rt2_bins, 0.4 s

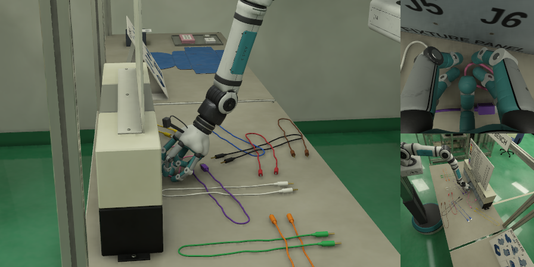R 695 -107 18, 57 10 -82, -55 -69 -47, 26, tips 0 -24 146, 23 -8 147, 10 14 147, 13 -17 93, -20 -6 147. Base. Camera 814 1445 716, -12 -93 -35, -99 13 0

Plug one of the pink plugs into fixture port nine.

0 128 128 128 128 128 128 229 128 128 128 128 128 128 122 119 123 128 128 128 143 129 123 128 128 128
